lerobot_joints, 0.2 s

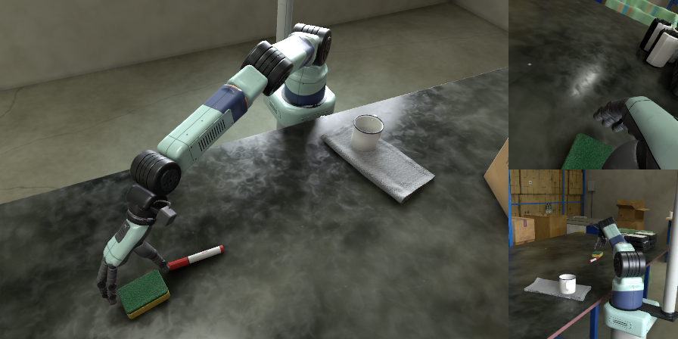R joints 47 73 -27 27 31 42 24, 572 -681 77, 33 7 -94, 21 -98 0, 96, tips 15 -12 123, 21 106 124, 4 107 125, -13 107 122, -28 103 103. Camera 1011 -604 803, -64 27 -72, 38 92 0
{"j1.pos": 46.8, "j2.pos": 73.0, "j3.pos": -26.9, "j4.pos": 26.5, "j5.pos": 30.6, "j6.pos": 41.9, "j7.pos": 23.7, "grip.pos": 100, "thumb_x.pos": 15.2, "thumb_y.pos": -11.7, "thumb_z.pos": 122.7, "index_x.pos": 21.4, "index_y.pos": 105.7, "index_z.pos": 123.8, "middle_x.pos": 3.8, "middle_y.pos": 106.7, "middle_z.pos": 125.5, "ring_x.pos": -12.9, "ring_y.pos": 106.8, "ring_z.pos": 122.0, "little_x.pos": -27.8, "little_y.pos": 103.3, "little_z.pos": 102.8}

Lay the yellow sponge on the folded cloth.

{"j1.pos": 47.0, "j2.pos": 73.9, "j3.pos": -26.1, "j4.pos": 28.2, "j5.pos": 31.0, "j6.pos": 39.4, "j7.pos": 22.6, "grip.pos": 100, "thumb_x.pos": 15.2, "thumb_y.pos": -11.8, "thumb_z.pos": 122.6, "index_x.pos": 21.5, "index_y.pos": 106.6, "index_z.pos": 124.2, "middle_x.pos": 3.8, "middle_y.pos": 106.4, "middle_z.pos": 125.3, "ring_x.pos": -12.8, "ring_y.pos": 106.0, "ring_z.pos": 121.8, "little_x.pos": -27.9, "little_y.pos": 103.9, "little_z.pos": 102.6}
